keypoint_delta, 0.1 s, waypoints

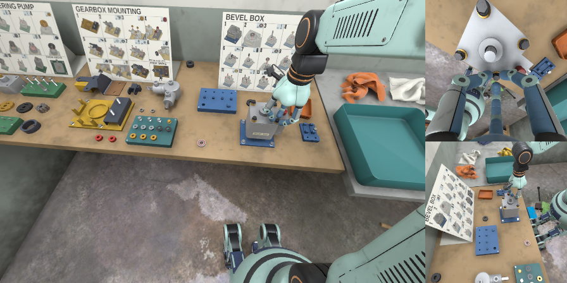R 210 415 349, 0 100 0, 100 0 1, 16, tips 0 -16 147, 14 8 146, -14 8 147. Camera 560, 0 85 53, 100 0 0

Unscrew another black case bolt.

R500503500505499527495499473t500500500i500500500m500500500
